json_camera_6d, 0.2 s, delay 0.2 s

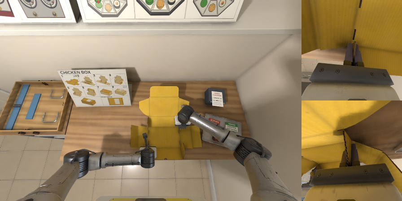R 203 175 834, 0 58 81, 100 0 0, 2. L -16 311 782, 0 11 99, 100 0 0, 2. Base. Head 0 69. Camera 886, 0 -36 -93
{"right": {"position": [0.203, 0.175, 0.834], "rotation": [-0.002, -0.812, 0.584, 1.000, -0.003, -0.001], "gripper": 0.002}, "left": {"position": [-0.016, 0.311, 0.782], "rotation": [-0.002, -0.994, 0.111, 1.000, -0.002, 0.002], "gripper": 0.002}, "base": [0.000, 0.000, 0.000], "head": [0.001, 1.201]}

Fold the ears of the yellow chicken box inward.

{"right": {"position": [0.202, 0.184, 0.835], "rotation": [-0.007, -0.898, 0.440, 1.000, -0.005, 0.005], "gripper": 0.003}, "left": {"position": [-0.016, 0.306, 0.787], "rotation": [-0.012, -0.963, 0.270, 1.000, -0.010, 0.005], "gripper": 0.003}, "base": [0.000, 0.000, 0.000], "head": [0.002, 1.200]}
